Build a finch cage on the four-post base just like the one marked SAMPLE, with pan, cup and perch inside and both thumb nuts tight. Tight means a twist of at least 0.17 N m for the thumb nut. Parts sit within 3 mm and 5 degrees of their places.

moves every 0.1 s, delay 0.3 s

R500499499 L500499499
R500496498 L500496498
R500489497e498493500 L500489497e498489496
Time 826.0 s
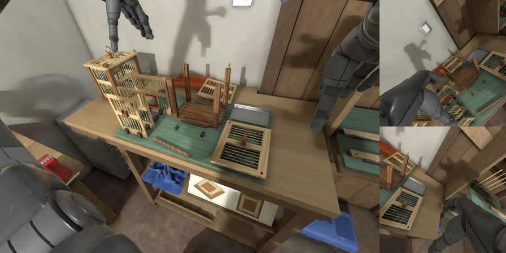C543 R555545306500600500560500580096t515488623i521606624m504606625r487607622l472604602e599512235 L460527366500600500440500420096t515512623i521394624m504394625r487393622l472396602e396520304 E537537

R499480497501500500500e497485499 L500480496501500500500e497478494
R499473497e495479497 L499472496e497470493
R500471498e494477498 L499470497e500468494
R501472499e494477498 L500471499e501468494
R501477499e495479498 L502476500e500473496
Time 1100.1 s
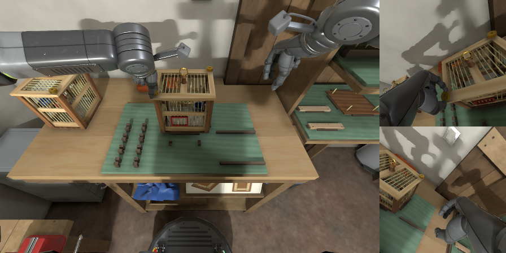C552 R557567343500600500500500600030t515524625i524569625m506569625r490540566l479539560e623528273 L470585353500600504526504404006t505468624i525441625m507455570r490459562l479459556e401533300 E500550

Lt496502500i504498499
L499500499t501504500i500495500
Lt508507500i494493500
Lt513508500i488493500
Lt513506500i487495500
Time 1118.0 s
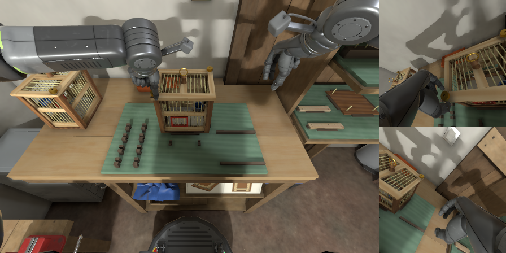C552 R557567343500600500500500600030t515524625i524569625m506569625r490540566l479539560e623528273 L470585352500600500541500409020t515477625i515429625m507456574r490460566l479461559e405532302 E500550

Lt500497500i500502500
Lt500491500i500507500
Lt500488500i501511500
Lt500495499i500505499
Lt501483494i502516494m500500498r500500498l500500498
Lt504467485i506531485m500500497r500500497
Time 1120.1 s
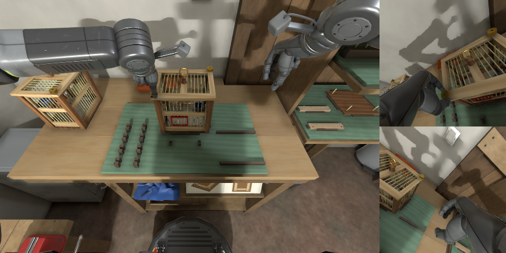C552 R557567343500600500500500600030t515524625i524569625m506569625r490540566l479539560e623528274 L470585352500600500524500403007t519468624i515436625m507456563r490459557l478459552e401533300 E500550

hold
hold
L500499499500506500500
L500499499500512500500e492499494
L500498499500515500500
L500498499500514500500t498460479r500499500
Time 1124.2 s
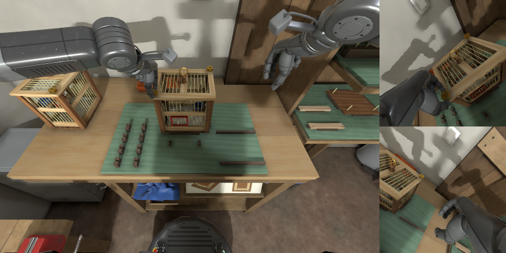C552 R557567343500600500500500600030t515524625i524569625m506569625r490540566l479539560e623528273 L470585352500600500491500400013t513472624i515434626m507455562r490457555l478457550e394534296 E500550

Li500497500m500501506r500501503l501503505
Lm499500506r500502506l501502506
Lt501501500m499500506r500501504l500500503
Lt501500500m500500505l500500503
Lm500500502r500500502
Lm500500502r500500502
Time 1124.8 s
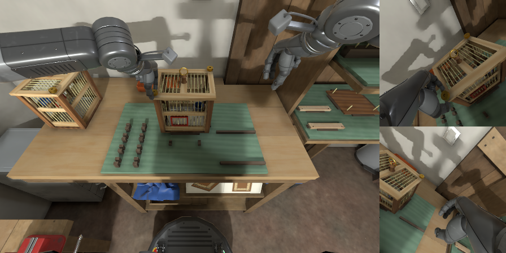C552 R557567343500600500500500600030t515524625i524569625m506569625r490540566l479539560e623528273 L470585352500600500491500400020t514477624i515430625m507456568r490459560l478460555e394534296 E500550

Lr500500502l501500501
Lm500500502r500500502l501500501
L499493498
L499483498r500500502l500501501
L491475494500499500500
L477475486500498500500
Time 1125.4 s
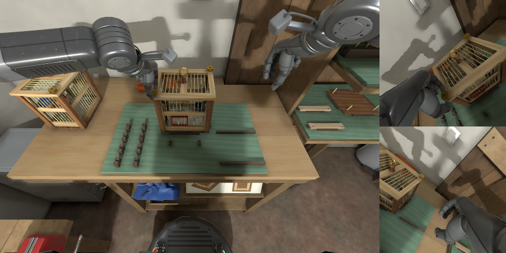C552 R557567343500600500500500600030t515524625i524569625m506569625r490540566l479539560e623528273 L470585352500600500491500400020t515477624i515429626m506456574r490459565l479460559e394534296 E500550

L465478480500498500500
L461480477500498500500e471496469
L461481477500497500500e472496467
L461482478499497500500
L463482479499498500500
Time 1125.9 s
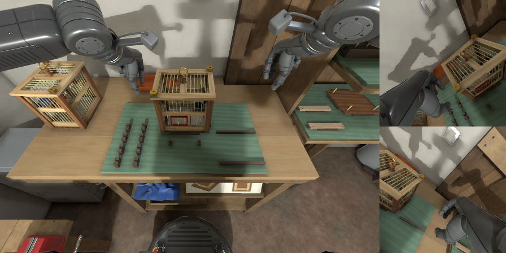C552 R557567343500600500500500600030t515524625i524569625m506569625r490540566l479539560e623528273 L458572345500600501494501400020t515477624i515429626m506456574r490459566l478461560e385531285 E500550

L467483480499498500500
L473487484500498500500
L480490488
L489494493
L496496497
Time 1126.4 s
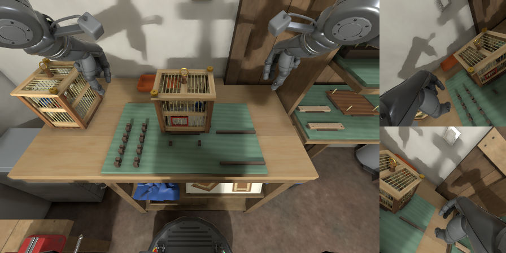C552 R557567343500600500500500600030t515524625i524569625m506569625r490540566l479539560e623528274 L441565336500600500498500400020t515477624i515429626m506456574r490459566l478461560e375533272 E500550

hold
L500499500499499500500
hold
hold
hold
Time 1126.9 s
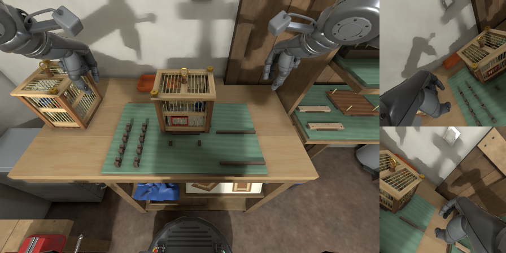C552 R557567343500600500500500600030t515524625i524569625m506569625r490540566l479539560e623528274 L437563333500600500499500400020t515477624i515429626m506456574r490459566l478461560e372534267 E500550

hold
hold
hold
hold
hold
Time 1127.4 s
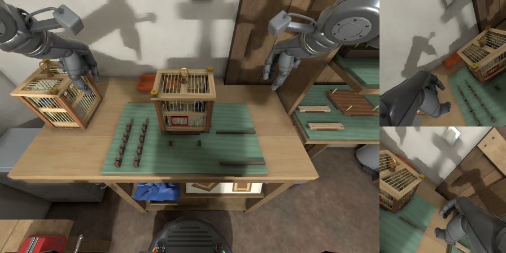C552 R557567343500600500500500600030t515524625i524569625m506569625r490540566l479539560e623528274 L437563333500600500499500400020t515477624i515429626m506456574r490459566l478461560e372534267 E500550

hold
hold
hold
hold
hold
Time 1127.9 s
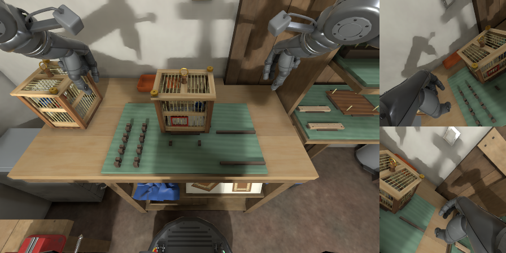C552 R557567343500600500500500600030t515524625i524569625m506569625r490540566l479539560e623528274 L437563333500600500499500400020t515477624i515429626m506456574r490459566l478461560e372534267 E500550

done
